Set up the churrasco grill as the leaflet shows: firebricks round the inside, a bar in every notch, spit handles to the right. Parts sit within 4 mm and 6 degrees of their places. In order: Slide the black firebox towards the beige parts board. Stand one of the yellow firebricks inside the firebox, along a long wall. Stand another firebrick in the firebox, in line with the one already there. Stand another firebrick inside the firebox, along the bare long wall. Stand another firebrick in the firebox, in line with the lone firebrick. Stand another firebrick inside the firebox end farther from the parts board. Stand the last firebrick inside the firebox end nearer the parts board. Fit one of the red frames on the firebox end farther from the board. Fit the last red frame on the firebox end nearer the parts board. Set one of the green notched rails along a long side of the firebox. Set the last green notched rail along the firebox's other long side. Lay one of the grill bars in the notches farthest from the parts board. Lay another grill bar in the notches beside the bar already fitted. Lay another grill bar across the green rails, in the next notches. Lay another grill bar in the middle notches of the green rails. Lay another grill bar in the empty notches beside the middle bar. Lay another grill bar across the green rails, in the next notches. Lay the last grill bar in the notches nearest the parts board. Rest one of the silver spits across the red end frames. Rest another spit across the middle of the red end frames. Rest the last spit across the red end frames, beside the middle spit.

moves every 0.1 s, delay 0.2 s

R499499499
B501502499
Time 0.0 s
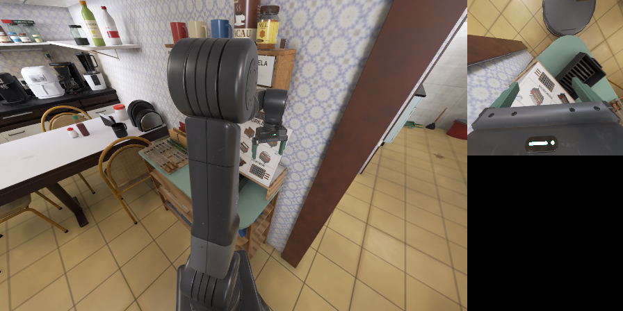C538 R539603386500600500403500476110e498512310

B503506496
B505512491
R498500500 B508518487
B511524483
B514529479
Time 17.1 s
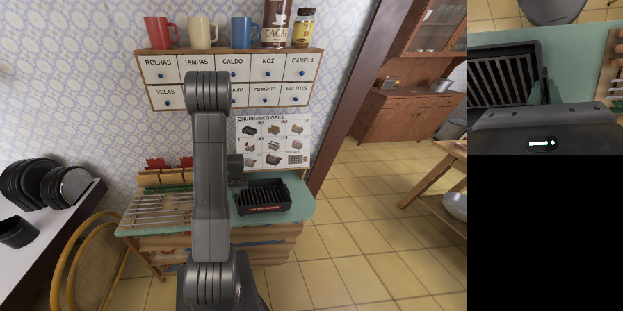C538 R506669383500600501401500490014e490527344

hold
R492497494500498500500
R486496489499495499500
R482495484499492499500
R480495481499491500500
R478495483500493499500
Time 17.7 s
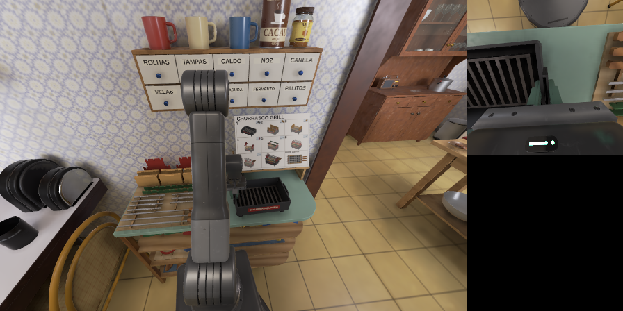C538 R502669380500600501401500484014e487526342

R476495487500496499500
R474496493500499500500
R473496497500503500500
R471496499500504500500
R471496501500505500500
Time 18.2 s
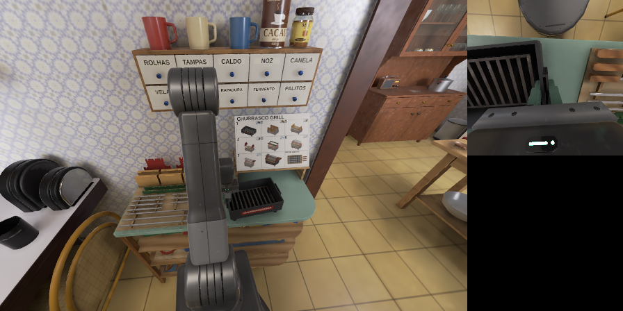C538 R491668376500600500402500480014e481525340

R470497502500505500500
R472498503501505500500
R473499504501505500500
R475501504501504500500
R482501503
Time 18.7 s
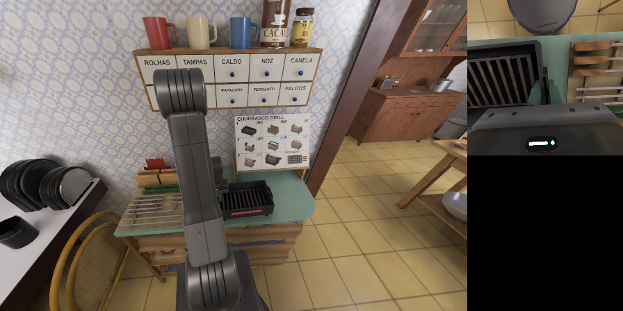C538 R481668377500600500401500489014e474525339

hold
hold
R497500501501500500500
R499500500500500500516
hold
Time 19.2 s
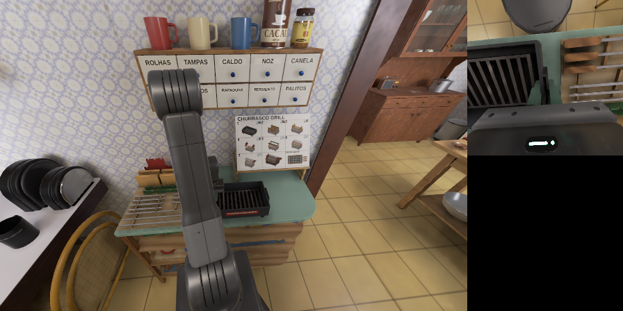C538 R478668378500600500400500491014e473525339

R499500500
hold
hold
hold
R501497499
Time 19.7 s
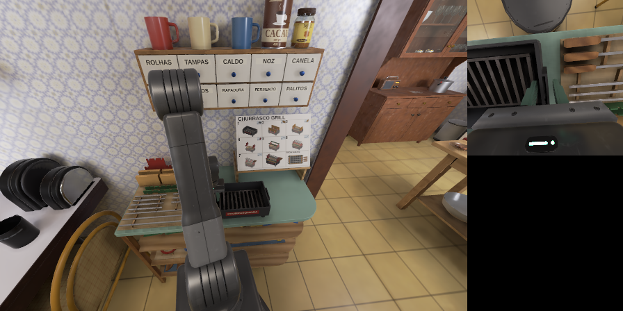C538 R478668378500600500400500491030e473525339

R501486499
R500475500501501500500
R498468501501503500500
R496466504500506500504
R493472509500512500500
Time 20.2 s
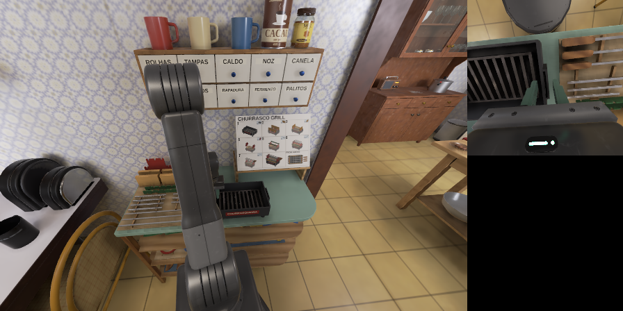C538 R478659378500600501400500493030e476520331

R490480513500516500500
R488487516499518500500
R488491517500519500500
R487494518500519500500
R487495518500519500500
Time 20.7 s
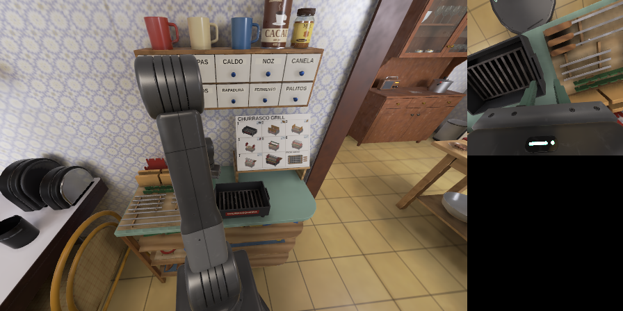C538 R472648387500600500404500527034e476519326

R487497518500519500503
R486499518500519500500
R485499519501519500500
R486500519501519501500
R486500520501519501503
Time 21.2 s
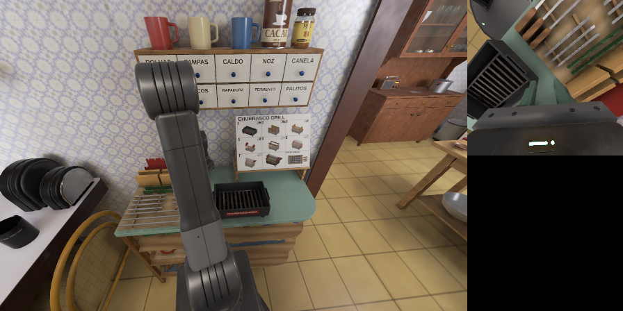C538 R465647396501600500418501557034e472522332

R486501520500519500503
R485502519500518500503
R485503519501518500503
R485504520501519500495
R486504520500519501500
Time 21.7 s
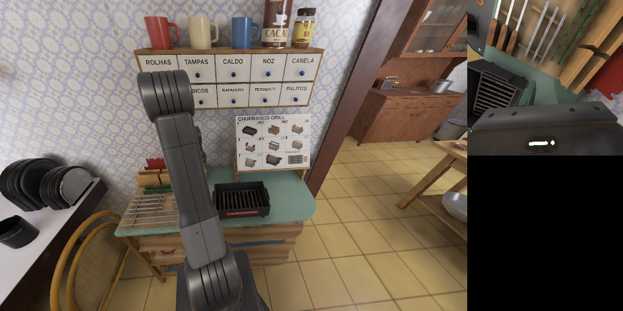C538 R457649407501600500443500582037e467527340

R486506520500519501500
R486508520501519500500
R486510519501518500500
R487511518500517500500
R490512514500513500500
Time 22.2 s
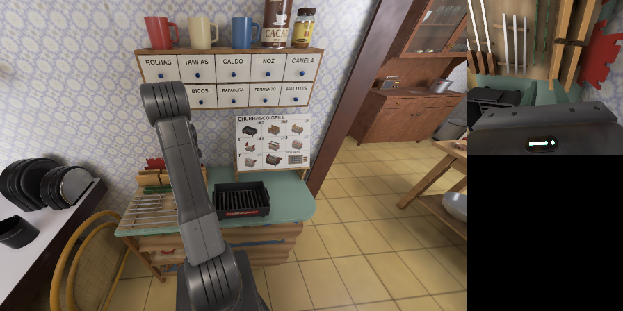C538 R448653419501600500477500597032e462535349

R494512508501509501500
R498506503
R500501500500501500500
hold
hold
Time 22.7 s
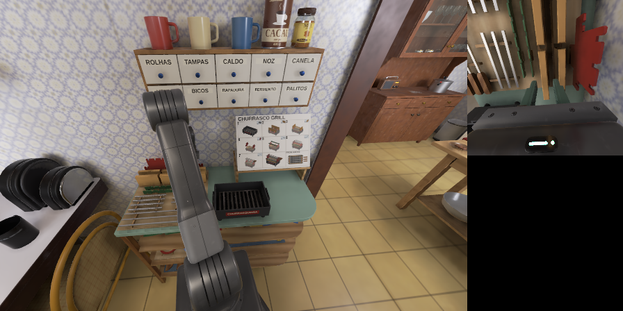C538 R445658423500600500491500600032e459540353

hold
hold
R502499499
hold
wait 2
R500510499
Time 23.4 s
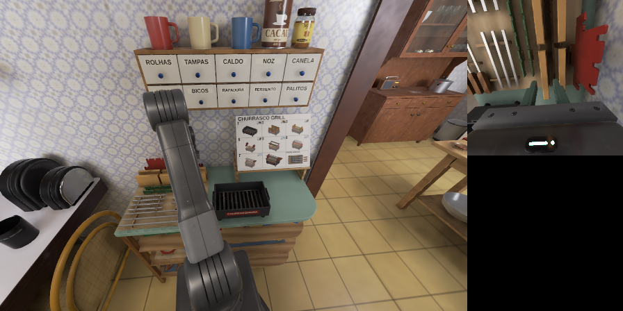C538 R446658423501600500491500600032e459540353

R499520498
R499521498
R500515499
R501507499
R501502499
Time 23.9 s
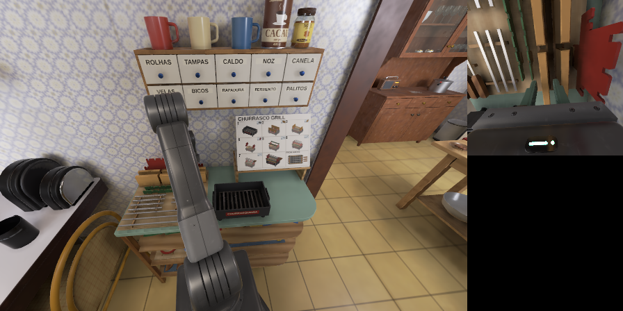C538 R445665423501600500491500600032e458544356

hold
R500499499500500501468
hold
hold
hold
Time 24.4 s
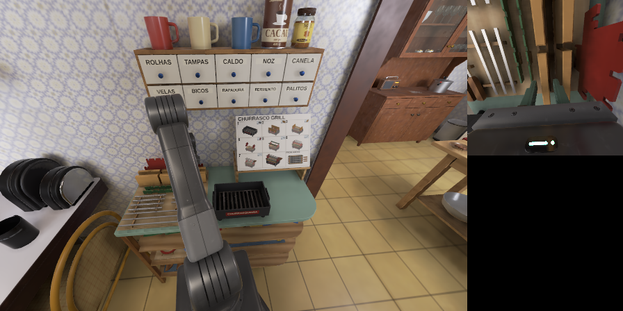C538 R445666423500600500491500600032e458544357

hold
hold
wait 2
R502488498
R506476496
R518468489
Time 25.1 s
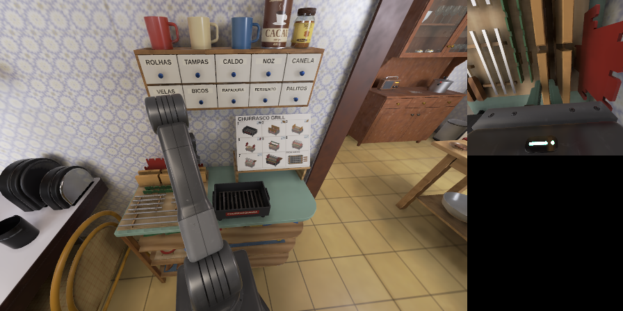C538 R445666423500600500491500600015e458543356

R531467482
R540470478
R544474477
R547478477
R549480478500500499500
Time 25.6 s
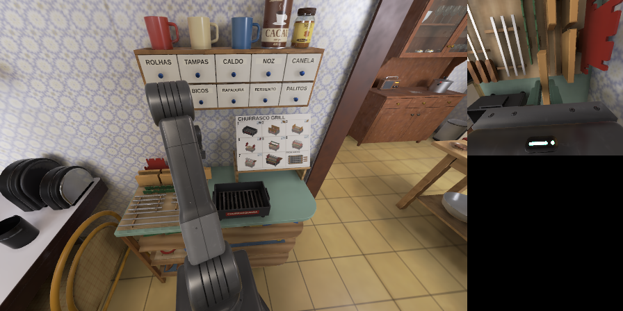C538 R460650415499600500491500600015e470529344

R550482480
R551484481
R552487483
R553488485
R554490488
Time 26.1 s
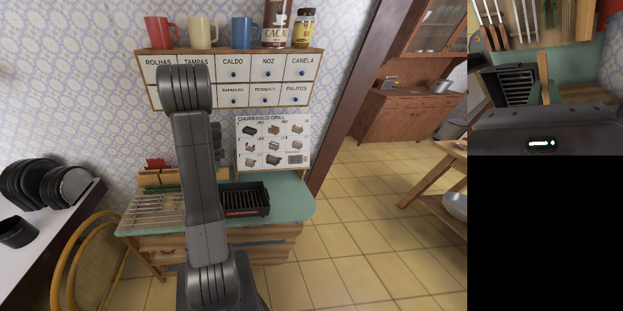C538 R487641404500600500491500600015e484521333

R555494491
R555498494
R552502496
R540506498
R526508500
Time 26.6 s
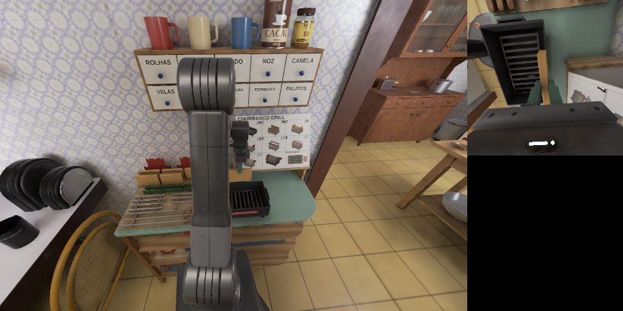C538 R516638399500600500491500600015e496520332

R513506501
hold
hold
hold
hold
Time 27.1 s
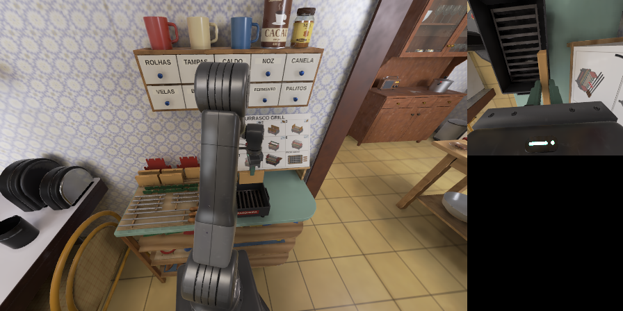C538 R526641399500600500491500600015e499522335

hold
R498498499
hold
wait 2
R500504498
R500510498
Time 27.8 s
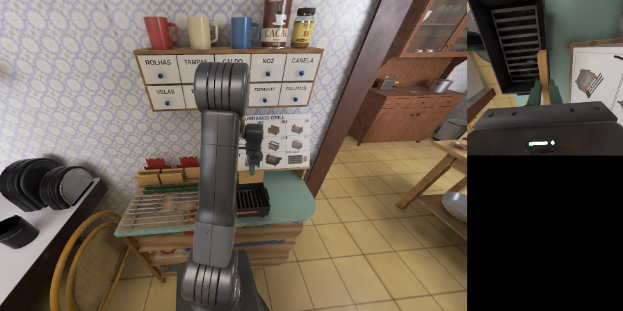C538 R526642400500600500491500600015e499522335

R500515499
R501518500
R501520500
R500520500
R500519500500500500500
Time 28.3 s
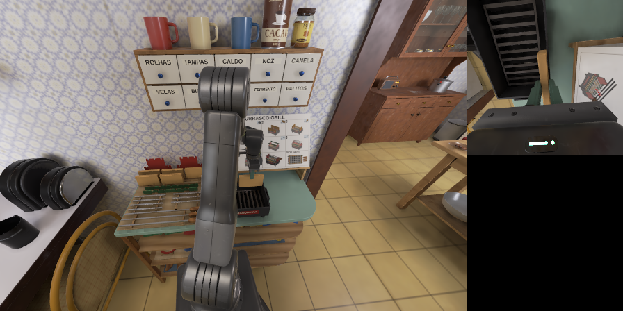C538 R526651400500600500491500600015e500525341

R500518499
R500514498
R500508498
R500503499
R500500499
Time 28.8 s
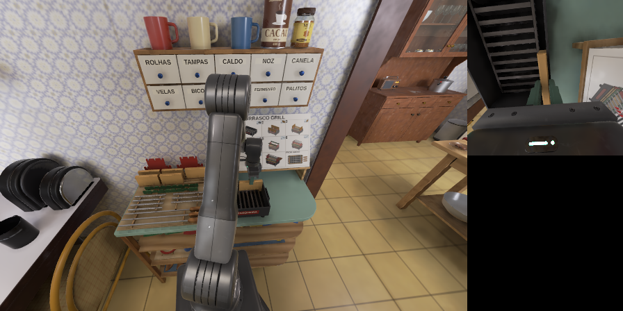C538 R526660400500600500491500600015e501529347

hold
hold
R500498499
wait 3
R500499499500500500514
R500499499500500500511
hold
hold
R499496499
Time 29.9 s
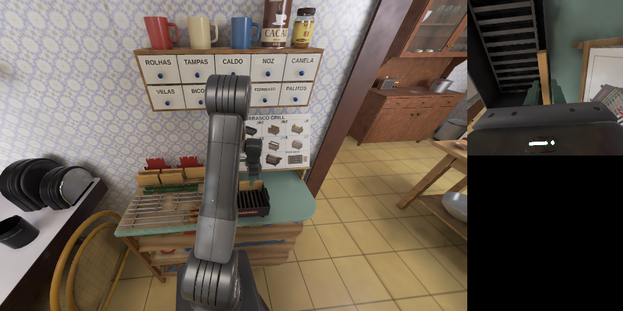C538 R527660400500600500491500600028e501530347

R498487499
R492479499500500500506
R480475500
R466477502
R455482504
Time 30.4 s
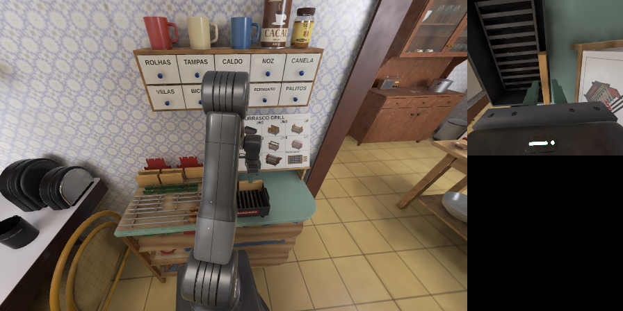C538 R522652400500600500491500600026e498526342

R449488506
R447492506
R447495507
R448497508
R448499508
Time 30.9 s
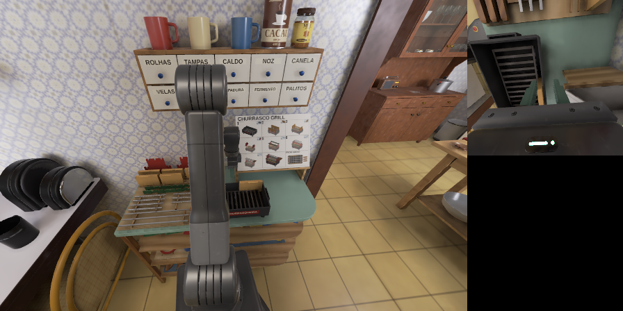C538 R495646404500600500491500600032e485523338

R447501508
R447502508
R448502509
R449503509
R449504509
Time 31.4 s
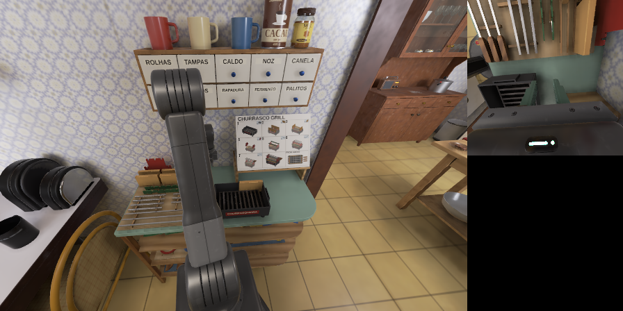C538 R466647409500600500491500600032e472526340

R448505509
R448506510
R449507510
R450508510
R450509509
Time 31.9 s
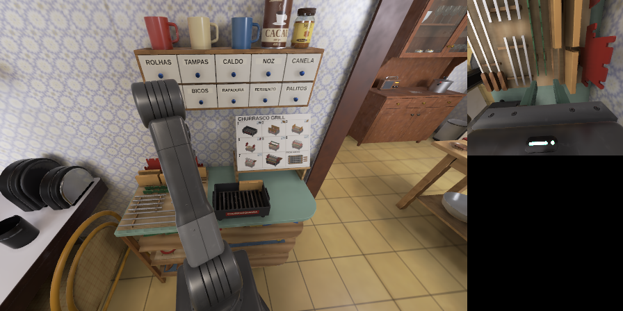C538 R437650414500600499491501600032e458534345

R451510509
R456511508
R468511506
R481508504
R493503501
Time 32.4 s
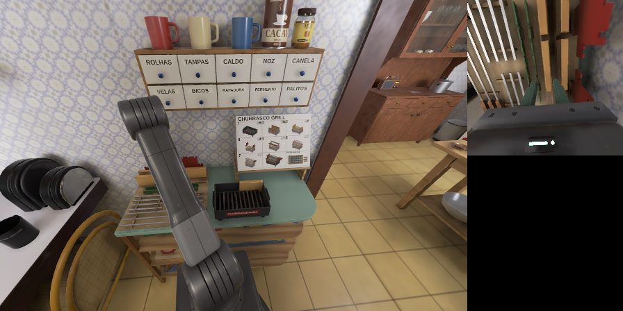C538 R413656419500600499491501600032e444545349

hold
hold
hold
R501500500
hold
R501508500
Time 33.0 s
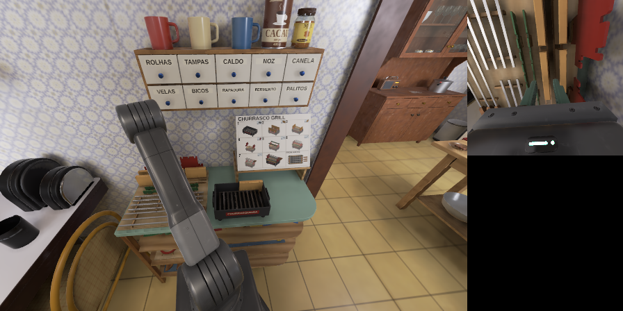C538 R411657420500600500491500600032e442546350

R502519500501500500500
R502521500
R501516499
R501509499
hold
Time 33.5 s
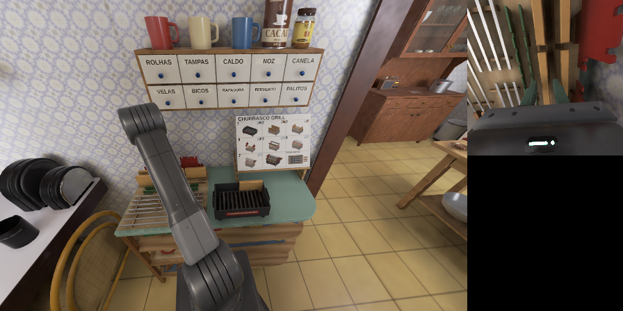C538 R411665420500600500491500600032e441550353

hold
R501499499500500500468
hold
hold
hold
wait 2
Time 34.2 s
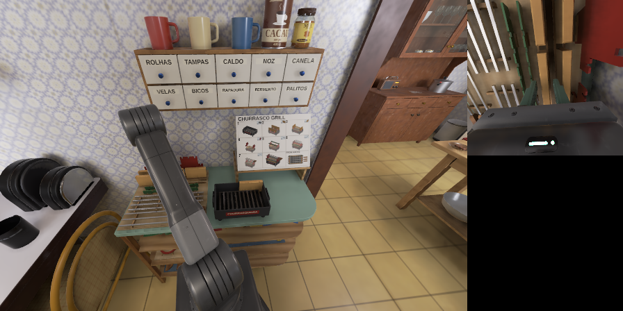C538 R411667420500600500491500600024e440550353

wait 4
R501499500
R502499500
hold
hold
hold
R502489499
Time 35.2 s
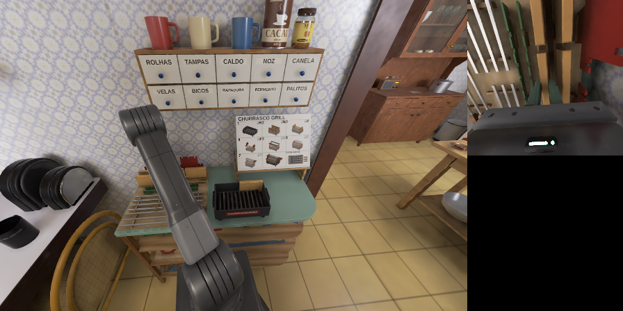C538 R411667420500600500491500600015e441550353

R505478498
R516470495
R529467492
R538469490
R542473488
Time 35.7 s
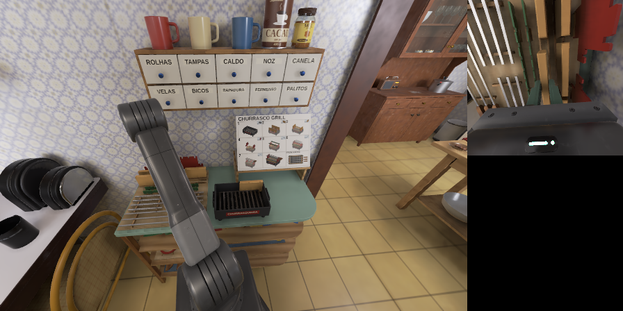C538 R418656418500600500491500600015e447542348

R545477487
R546479487
R547481487
R547483486
R548485486
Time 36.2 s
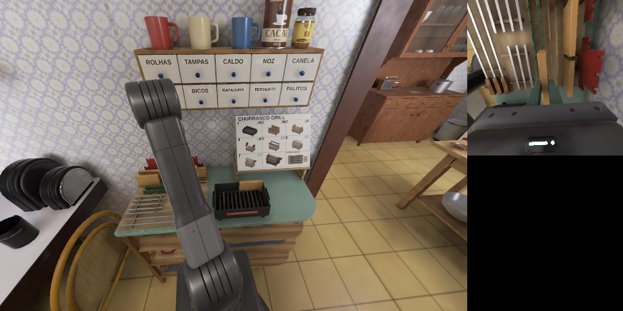C538 R442644412500600500491500600015e462529340

R548486486
R548488486
R549489486
R549491486
R548493485
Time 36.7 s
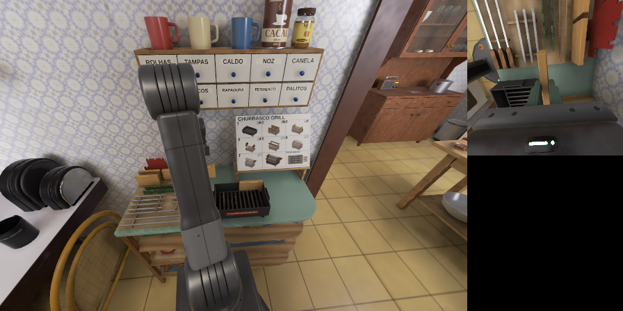C538 R469637404500600500491500600015e476521331

R547496485
R545499487
R534502490
R522505493
R510503496
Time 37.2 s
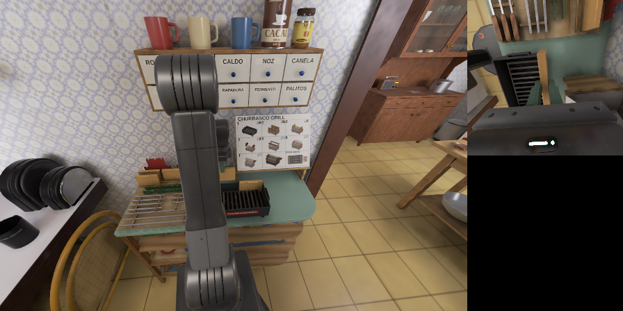C538 R492636398499600500491500600015e485518327

hold
hold
hold
hold
hold
hold
